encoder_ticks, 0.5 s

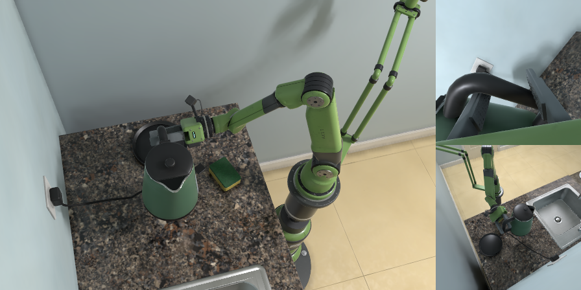R joints -17 14 130 131 62 46, 445 245 254, 73 68 -10, 43 -57 -70, 58. Camera 33 771 1377, 19 -47 -86, -87 -49 7
1850,2212,3532,3539,2756,2568,58

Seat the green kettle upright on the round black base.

2004,2230,3499,3577,2717,2596,52
